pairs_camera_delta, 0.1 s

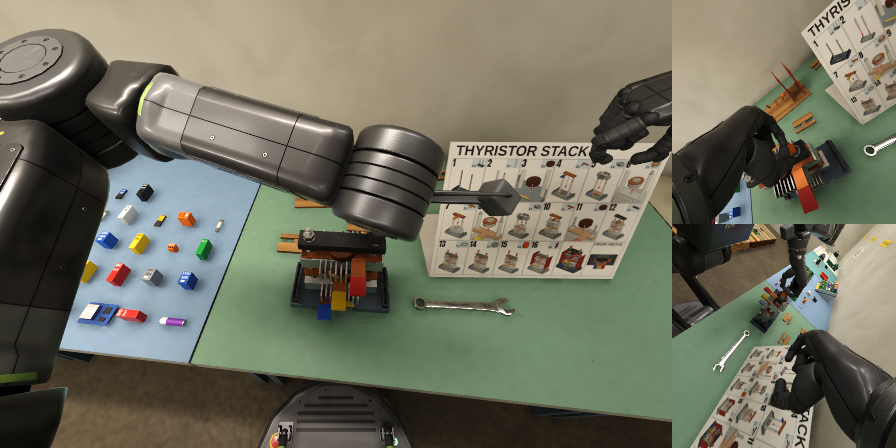R 401 -86 381, 0 62 79, -100 0 0, 17, tips 17 25 107, 17 69 108, 6 44 75, -10 40 66, -21 39 59. L 62 10 419, 1 62 79, -7 78 -62, 0, tips 18 -40 106, 20 -51 107, 7 -44 71, -10 -40 63, -21 -39 57. Base. Head 0 48. Camera 564, 0 -62 -79

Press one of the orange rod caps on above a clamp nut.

R: position x=+0 y=+0 z=+0 rotation rx=-0.1 ry=+0.0 rz=+0.0 grip=+1 thumb thumb_x=+1 thumb_y=-1 thumb_z=+0 index index_x=+0 index_y=+0 index_z=+0 middle middle_x=+0 middle_y=+0 middle_z=+0 ring ring_x=+0 ring_y=+0 ring_z=-1 little little_x=+0 little_y=+0 little_z=+0 | L: position x=+0 y=+7 z=+5 rotation rx=-0.2 ry=-0.1 rz=+0.1 thumb thumb_x=+1 thumb_y=-8 thumb_z=-4 index index_x=+1 index_y=+7 index_z=-4 middle middle_x=+0 middle_y=+0 middle_z=-2 ring ring_x=+0 ring_y=+0 ring_z=-2 little little_x=+0 little_y=+0 little_z=-1 | base forward=+0 left=+0 turn_left=+0.0 | head pan=+0.1 tilt=+0.0
